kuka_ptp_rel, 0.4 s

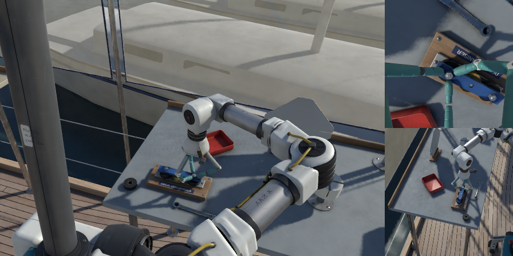R joints 115 39 -107 98 -78 82 148, 538 -109 29, 0 0 -100, 2 100 0, 21, tips 0 -17 167, 15 8 168, -15 8 168. Torso joints 244. Camera -216 -291 855, 77 20 -61, 28 -96 4

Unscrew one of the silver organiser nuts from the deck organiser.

PTP_REL {A1 -0.08, A2 -0.04, A3 -0.03, A4 -0.02, A5 -0.05, A6 -0.07, A7 0.02}
GRIP(6.5)
SET_thumb({thumb_x 0.0, thumb_y 8.6, thumb_z -0.5})
SET_index({index_x -7.3, index_y -4.3, index_z -0.1})
SET_middle({middle_x 7.9, middle_y -4.8, middle_z -0.1})
